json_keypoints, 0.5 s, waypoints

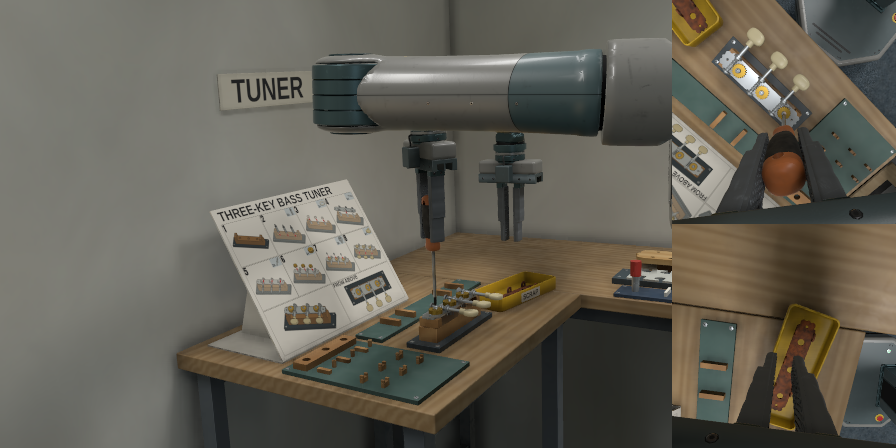R 475 -414 127, 0 0 -100, -99 14 0, 18. L 525 -57 204, 0 0 -100, -70 72 0, 33. Base. Camera 67 1153 475, 47 -86 -19, -88 -46 -6
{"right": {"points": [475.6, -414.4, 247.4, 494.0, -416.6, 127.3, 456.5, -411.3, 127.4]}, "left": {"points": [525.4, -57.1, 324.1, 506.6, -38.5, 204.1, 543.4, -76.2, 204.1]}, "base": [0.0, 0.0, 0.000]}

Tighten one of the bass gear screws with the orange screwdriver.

{"right": {"points": [475.8, -414.5, 247.0, 494.1, -416.7, 127.0, 456.6, -411.3, 127.1]}, "left": {"points": [524.9, -57.0, 324.8, 506.1, -67.5, 204.8, 543.7, -46.8, 204.8]}, "base": [0.1, -0.1, 0.000]}
